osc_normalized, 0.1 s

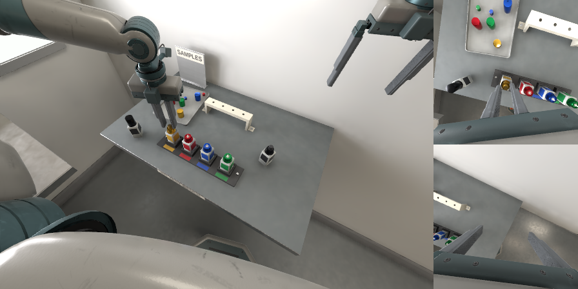R 583 -242 268, 0 0 -100, 0 -100 0, 128. L 468 270 108, 0 0 -100, 13 -99 0, 25. Base. Camera 126 18 537, 56 14 -81, 25 -97 0

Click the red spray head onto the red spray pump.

[0.000, 0.000, 0.000, 0.000, 0.000, 0.000, -1.00, 0.034, -0.004, 0.033, 0.000, 0.000, 0.000, 0.61, 0.000, 0.000, 0.000]
